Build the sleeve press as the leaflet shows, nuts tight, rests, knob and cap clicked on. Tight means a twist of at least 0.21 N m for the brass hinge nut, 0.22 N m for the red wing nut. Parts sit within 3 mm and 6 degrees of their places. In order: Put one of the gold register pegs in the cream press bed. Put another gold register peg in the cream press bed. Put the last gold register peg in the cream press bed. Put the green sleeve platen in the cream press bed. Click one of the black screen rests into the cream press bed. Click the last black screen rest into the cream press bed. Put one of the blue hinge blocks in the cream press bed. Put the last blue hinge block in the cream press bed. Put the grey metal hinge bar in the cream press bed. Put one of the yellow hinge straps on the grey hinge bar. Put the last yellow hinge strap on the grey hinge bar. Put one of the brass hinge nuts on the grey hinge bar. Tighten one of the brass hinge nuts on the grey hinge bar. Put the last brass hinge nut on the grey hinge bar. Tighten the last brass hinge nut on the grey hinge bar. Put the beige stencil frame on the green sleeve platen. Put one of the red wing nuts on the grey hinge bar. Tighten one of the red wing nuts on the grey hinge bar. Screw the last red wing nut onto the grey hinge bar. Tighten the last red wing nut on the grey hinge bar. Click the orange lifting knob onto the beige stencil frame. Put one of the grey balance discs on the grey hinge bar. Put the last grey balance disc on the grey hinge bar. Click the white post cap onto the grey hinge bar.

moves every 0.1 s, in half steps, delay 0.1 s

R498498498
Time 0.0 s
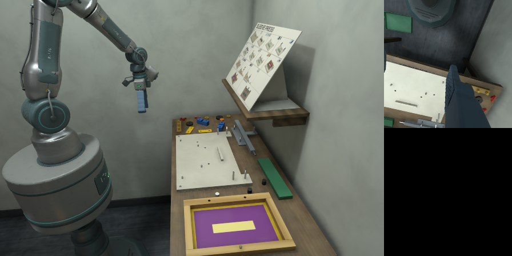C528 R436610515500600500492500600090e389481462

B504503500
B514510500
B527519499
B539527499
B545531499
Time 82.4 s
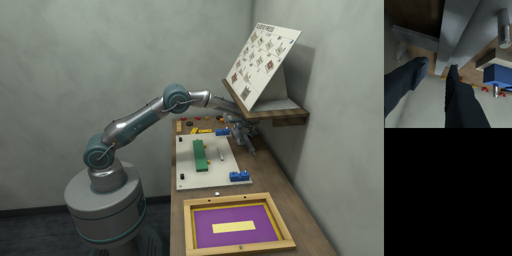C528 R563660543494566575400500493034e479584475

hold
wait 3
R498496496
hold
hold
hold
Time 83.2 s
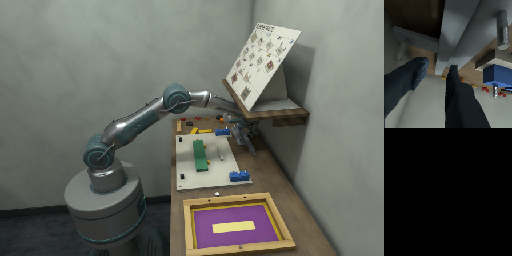C528 R563660543495566575400500493034e479584475

R497512516
R496524530
R496528534500498498500
R496518524
R499510514
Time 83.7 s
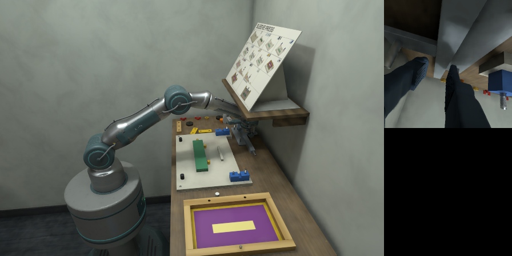C528 R563664548495566575400500493034e480586477

R502504506
hold
hold
hold
R498498498502500500477
hold
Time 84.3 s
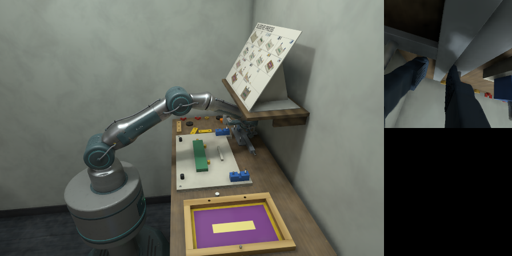C528 R563666550495566575400501492034e480588479

hold
R498496500
hold
hold
hold
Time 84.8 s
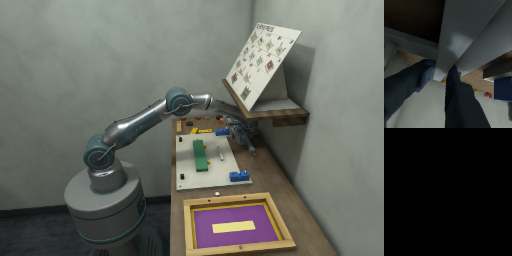C528 R563666550495565576400501492023e481588478

hold
R498494500
R498488500
R498482500
R498474498
R498472496
R498474494498500500500
R496482496
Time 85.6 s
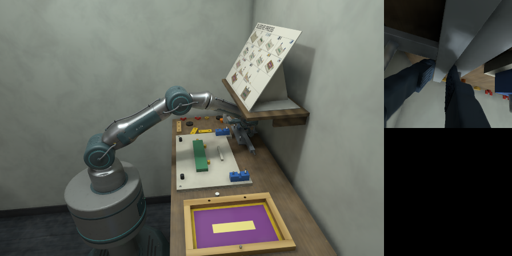C528 R563663550495565576400501492023e480587478

hold
R496492498498500498500
hold
hold
R497492478498506500500
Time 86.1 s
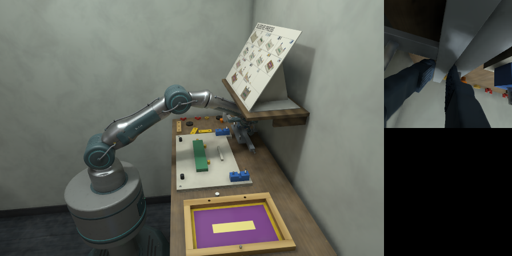C528 R563662550495565576400501492023e479586478

R495488460498514500500
R492478442500526498500
R488470434500534496500
R481464423498540496500
R473458418498542498500
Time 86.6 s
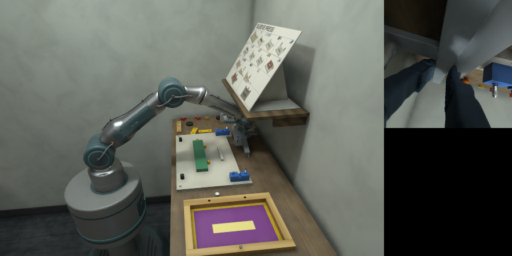C528 R562659540509564576400502509023e473574473

R461454410497538499500
R448452405498530501500
R434456404497508502500
R422464410496486505500
R420480421495460506500
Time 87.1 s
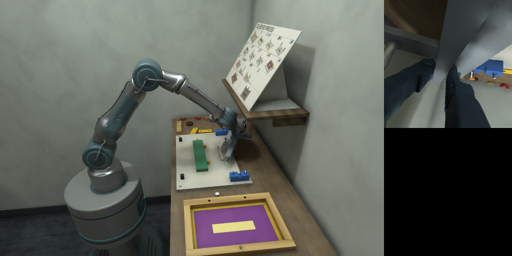C528 R549648515529565570407503536023e451551461

R422494434494444506500
R442510454494442505500
R465516468495452503500
R484522484496470502500
R496520494
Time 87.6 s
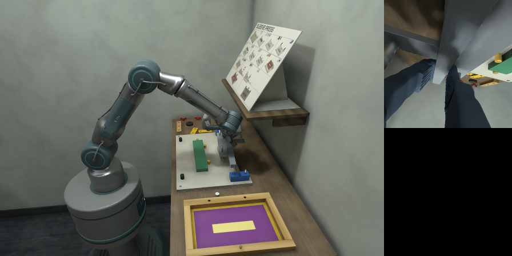C528 R535649502496568573400500495023e457555455

R498512498
R498500498496500499500
hold
hold
R498496500
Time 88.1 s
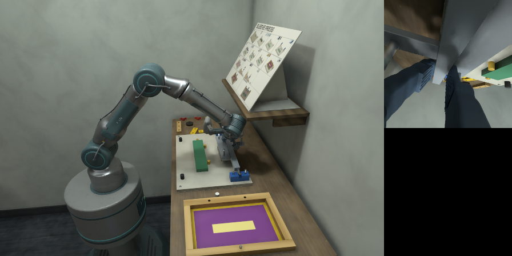C528 R535652501494569573400499493023e458556455

hold
R498496502
hold
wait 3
R498498500
R498500500494500499500
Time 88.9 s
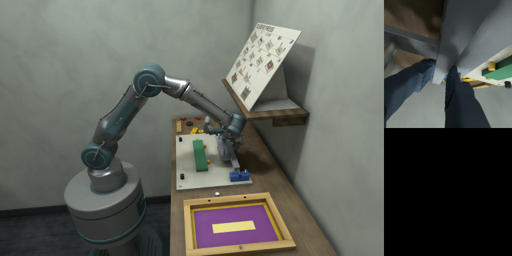C528 R535653501494569573400499492023e458557455

R498502500494498499500
R498500498494498499500
R498504498
R499504498
R498506499
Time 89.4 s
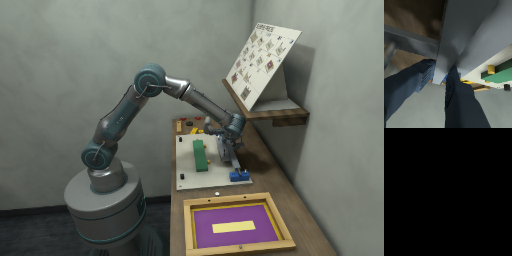C528 R535655502494571571400499492023e459557456

R498506500
R498508500
R497506497
R497506497
R498506500
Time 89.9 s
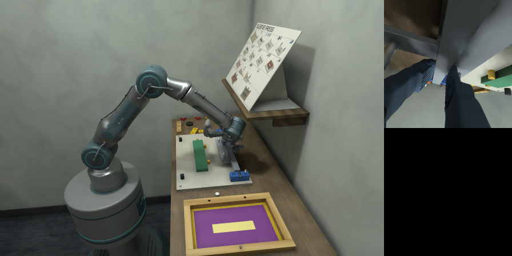C528 R535658501494570571400499492023e460558456

R498506500
R498504499
hold
R498494499
hold
hold
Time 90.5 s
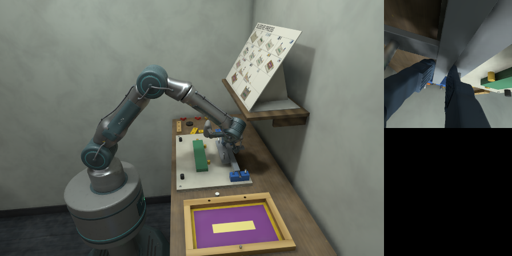C528 R535659502494571570400499492023e460558456

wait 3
R499496498498500499511
R498498499500500500500
hold
R496500499
R494496498
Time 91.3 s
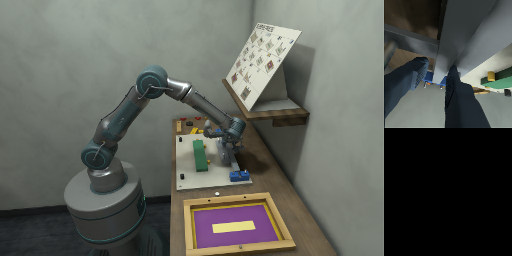C528 R535659501494571570400499492034e461559456

R495480494
R496464493
R488460492500498500500
R473468494500496500500
R442474498498488501500
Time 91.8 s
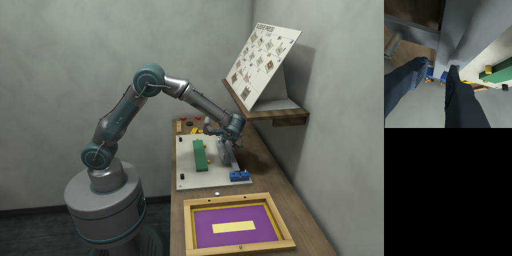C528 R533653500493571570400499491034e456555455

R412476506493478502503
R388482518490466504500
R381490529488456505500
R389500542485446506500
R400510551483440503500
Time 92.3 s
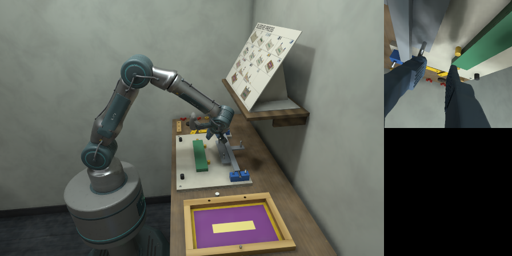C528 R512649503477575562405496470037e447548459

R418516564482436500500
R435520570482432499500
R457524577483432497500
R475526580486432494500
R492526586489434490500
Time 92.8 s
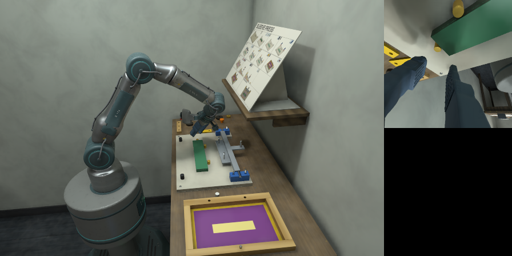C528 R493654519451582529436488424037e447550475

R507526588493436489500
R522524587495440488500
R537520584496446488500
R549512574499454489500
R555506561501464492500
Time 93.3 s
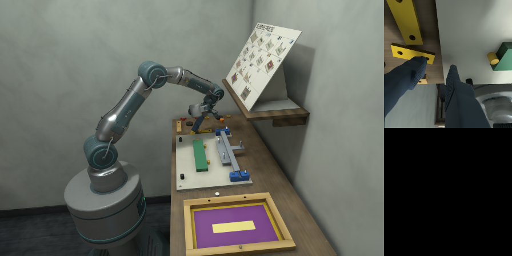C528 R497661544454588491488484402037e456568501

R550500538501476494500
R538496522501486497500
R520494508
hold
hold
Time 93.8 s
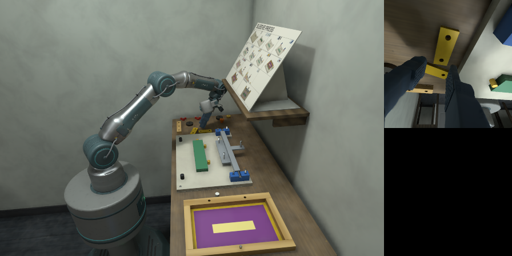C528 R507661552458589484504484401037e460577507

hold
hold
hold
R498496496
R500496496
R500496496
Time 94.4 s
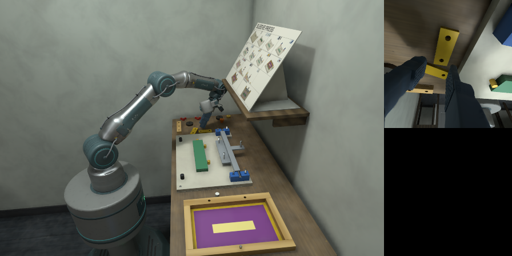C528 R507661552458590484504485401037e460577507

hold
hold
R489516494501500497500
R481534491
R478538490
R484530494
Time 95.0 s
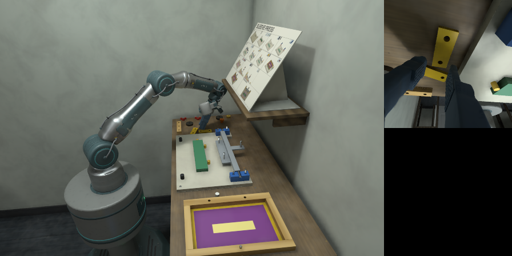C528 R505666551459590485504485401037e459575506

R488518499
R494508501
hold
R497500499500500500486
hold
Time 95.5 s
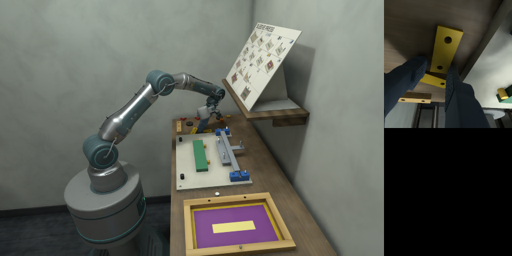C528 R503669551459590485504485401037e459576507

hold
hold
hold
R498498496500500500493
R498498496500500500504
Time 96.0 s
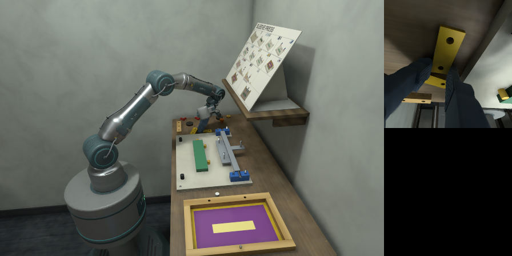C528 R503670551459590485504485401028e459576507

hold
R497498499
hold
hold
R497482497
R490466493500504500500
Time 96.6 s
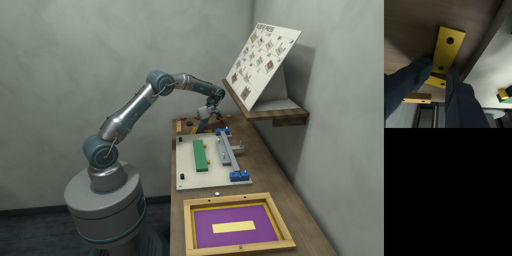C528 R503669551459590484504485401028e459576507

R476454480499520498500
R460454466499536498500
R455456449502552499500
R461462437502562499500
R473466427500568500500
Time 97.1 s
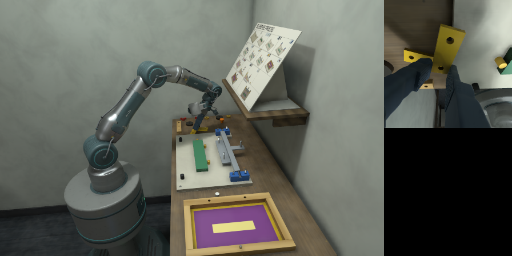C528 R496660543458591497475485404028e452563498

R485468424499570501500
R498472422500570503500
R509474418502572501500
R520476417500572500500
R527478416500570500500
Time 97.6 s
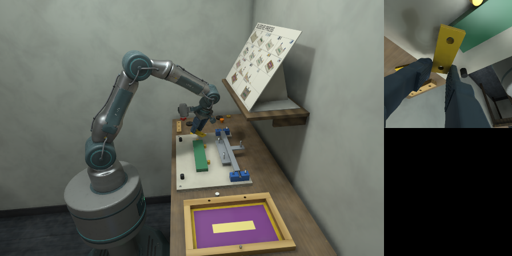C528 R495653523464590524423485438028e443548478

R536480415500570500500
R542482413502570500500
R549482412502568500500
R555484414500568500500
R559486415500568500500
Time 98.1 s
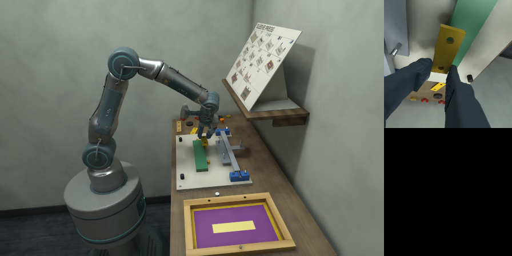C528 R506648501484589542401485495028e435542463

R561488413499568498500
R564490412499568498500
R569490412499568499500
R571492413498566499500
R571494413498566499500
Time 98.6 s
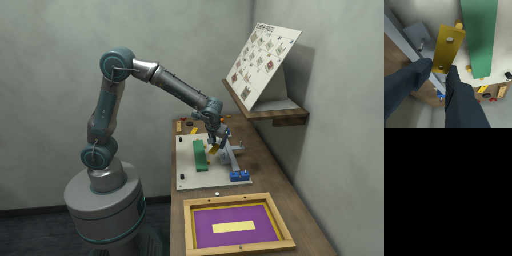C528 R523646478511589544417484553028e433541455

R572496413498566499500
R573500413498568499500
R574504415498566500500
R571506417498564498500
R563508426498558498500
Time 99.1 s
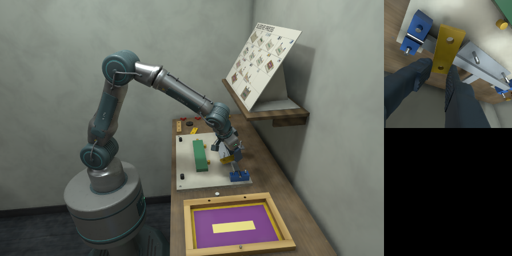C528 R544647453535589529466484593028e438544449

R551510438500550498500
R532514463499532498500
R515518484497516499500
R503512497
hold
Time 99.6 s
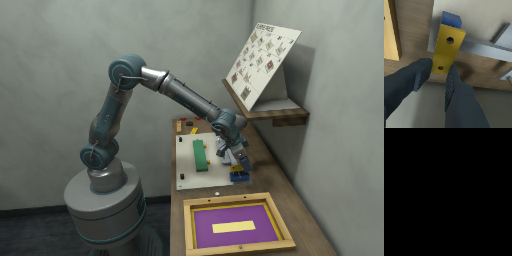C528 R552650444541589518491484598028e443546447

R496496502500500500500
hold
R499498503
R500500504
R500502504
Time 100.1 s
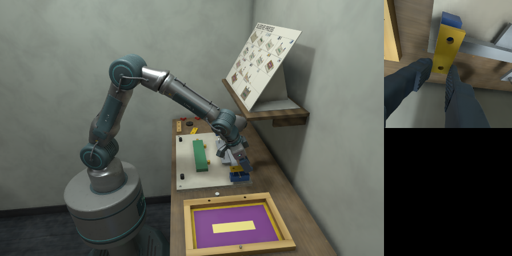C528 R552651444541589518491484598028e443546447

R500504504498500501500
R499508503
R498508501
R498510501
R498510501
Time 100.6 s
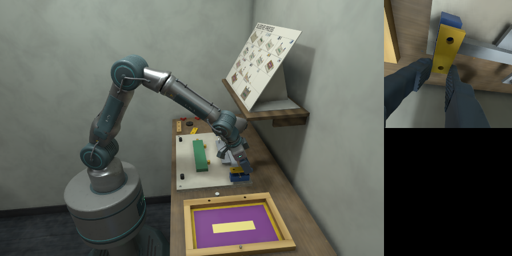C528 R552653445541590518491485598028e444547447

R496510501
R496508501
R498510501
R498510501
R498508501
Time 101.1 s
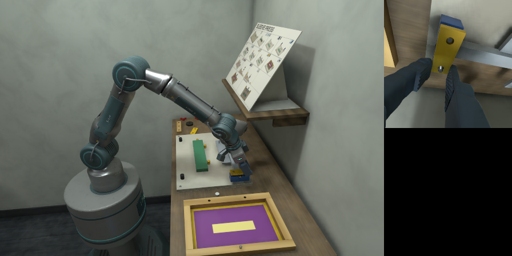C528 R552656445541590518491485598028e445548447

R498504501
hold
hold
R499498503500500500510
R499498503500500500509
R498498505
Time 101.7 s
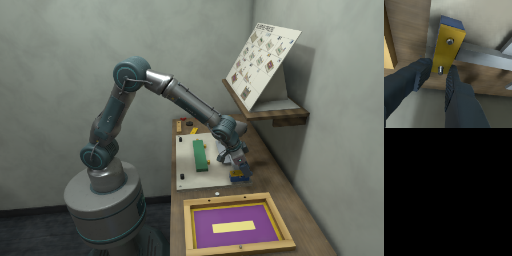C528 R552657445541589518491484598028e446548447

R496492506
R489478500
R481462497
R477460507500496500500
R475468528500490500500
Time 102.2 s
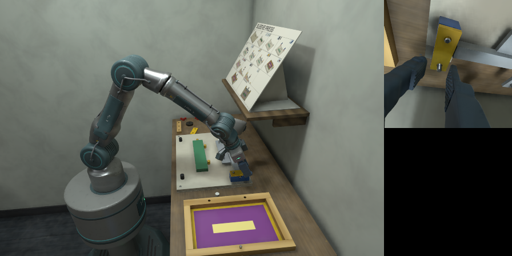C528 R550653445541589518491484598037e442545448

R464476562498482501500
R453476592496476501500
R443480612498470501500
R442486619498466500500
R441492621500464500500
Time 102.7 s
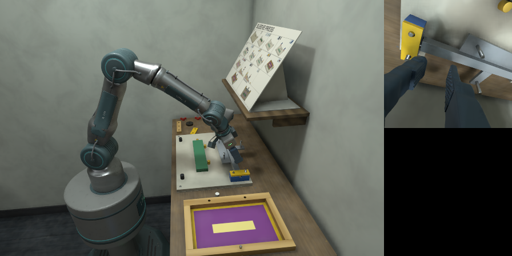C528 R541647462537590523475486596037e434541453

R443494624500464502500
R442500623500462502500
R442502623502462502500
R439508623502462500500
R441508623502462500500
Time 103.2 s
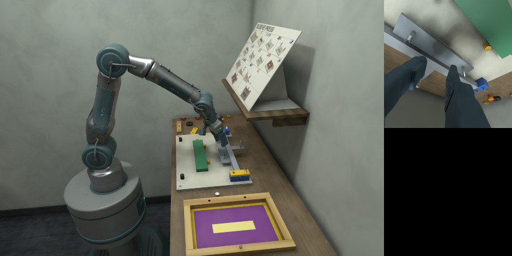C528 R526647493528591532446487583037e427538461

R443512621504462501500
R444516620504462501500
R443520619504462502500
R443522621504462502500
R445524620504462502500
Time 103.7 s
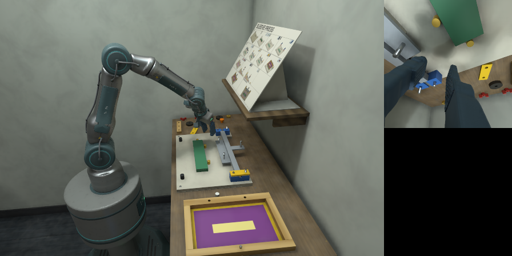C528 R510652528514590541420486558037e428540472

R445526619503464502500
R446526617504468501500
R450526611504470501500
R460522592503476500500
R472516567503484500500
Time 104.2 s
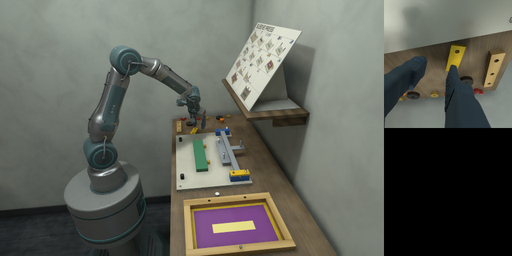C528 R497658555502590544407485534037e432544483

R484506535
R494502511501498501500
hold
hold
R500516506
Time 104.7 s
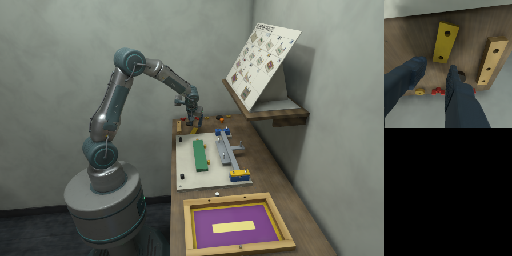C528 R494661564498590544405485528037e434546488

R500534511501500499500
R501540516
R498528513
R500516508
R501506501
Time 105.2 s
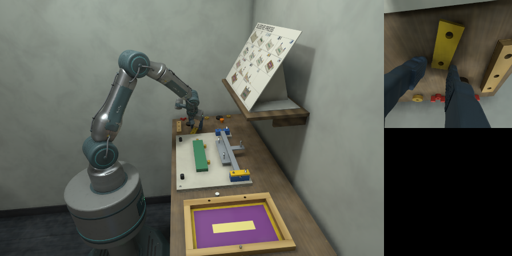C528 R494669567499589545405485527037e437550492

R501500499
R501500499501500501487
hold
hold
hold
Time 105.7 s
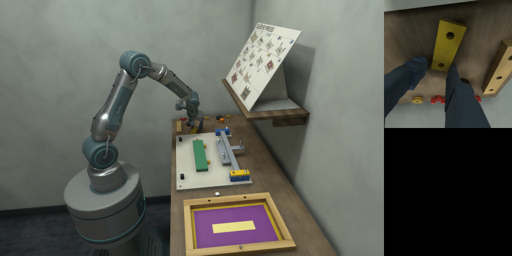C528 R494669567499589545405484528032e438550493

hold
hold
R496498499500500500493
R496498499500500500504
hold
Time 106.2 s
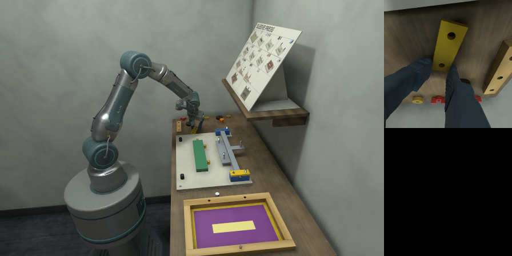C528 R494669568498589545405484527028e438550492

hold
hold
hold
R500482497500504500500
R506464494500512500500
R528450486501530499500
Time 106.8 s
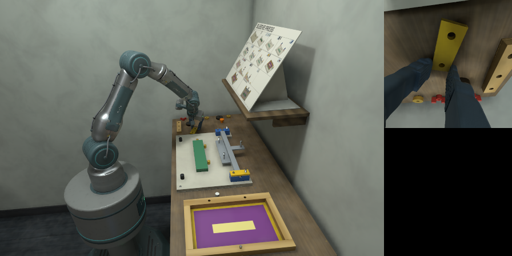C528 R495666567500589545406484531028e436549491

R552448474501546499500
R573450465500556500500
R585454458498558499500
R589460454500558500500
R591464453501558498500
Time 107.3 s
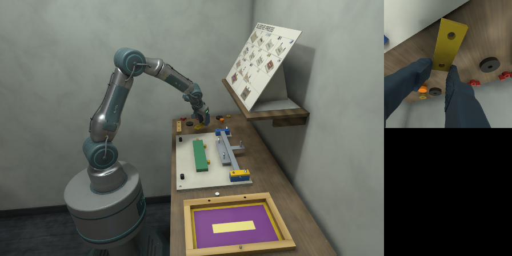C528 R511656560518589542427484566028e434546487

R591468451501558498500
R591472452500558498500
R593476452500558500500
R592480452500556500500
R579488458500548498500
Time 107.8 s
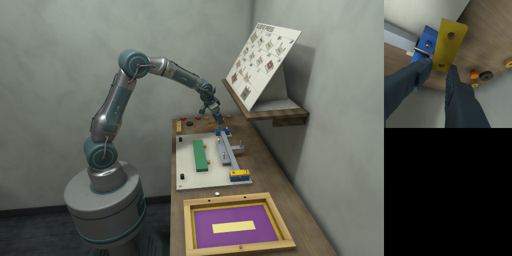C528 R535649548535589528469482593028e438548485

R562494466500538498500
R537504479499522498500
R515512489499510498500
R503510497
R497502499
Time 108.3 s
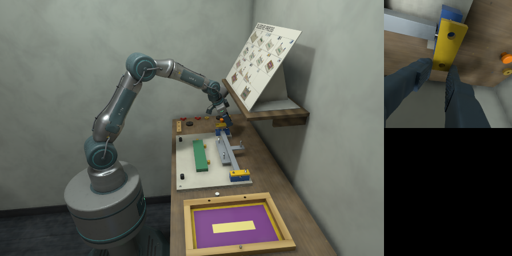C528 R546650542542589519491483598028e444552486

hold
hold
R497498497
R497502497
R498504496
R499506498
